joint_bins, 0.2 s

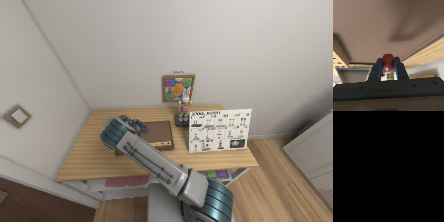R joints -58 69 -29 75 -18 58 -58, 578 263 820, 27 -65 -71, 92 39 -1, 27. Torso joints 548. Base. Camera 5 145 1563, 71 -5 -70, -7 -100 0

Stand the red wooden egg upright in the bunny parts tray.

130 140 122 114 131 153 140 51 128 128 128 128
